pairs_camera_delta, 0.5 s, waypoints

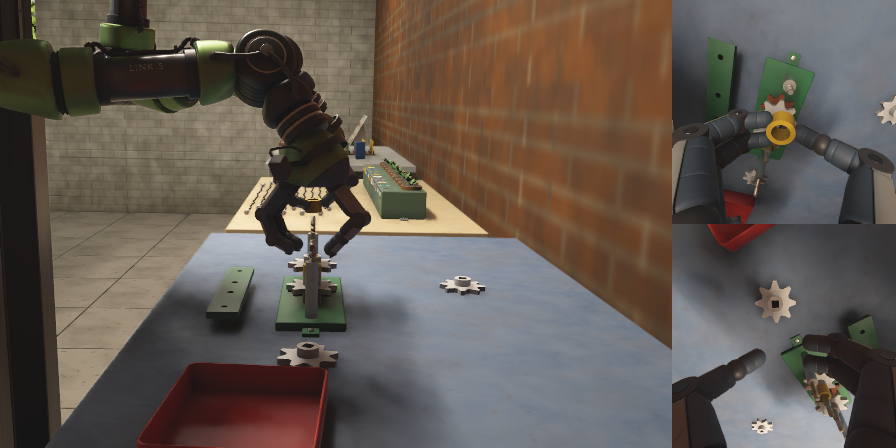R -31 38 844, -3 98 18, -92 -9 38, 35, tips 0 -27 129, 12 26 131, -12 26 131. L -34 -24 1095, -3 98 19, 97 -2 23, 19, tips 0 17 128, 12 -19 130, -12 -18 130. Base. Camera 320, 2 -98 -18

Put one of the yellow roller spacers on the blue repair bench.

R: position x=-2 y=-33 z=+125 rotation rx=+0.6 ry=-11.8 rz=-2.3 grip=+1 thumb thumb_x=+0 thumb_y=+0 thumb_z=+0 index index_x=+0 index_y=-1 index_z=+0 middle middle_x=+0 middle_y=+0 middle_z=+0 | L: position x=-3 y=-13 z=+127 rotation rx=+0.3 ry=-11.2 rz=-2.2 grip=-15 thumb thumb_x=+0 thumb_y=-7 thumb_z=-3 index index_x=+0 index_y=+7 index_z=-3 middle middle_x=+0 middle_y=+8 middle_z=-4 | base forward=+0 left=+0 turn_left=+0.0
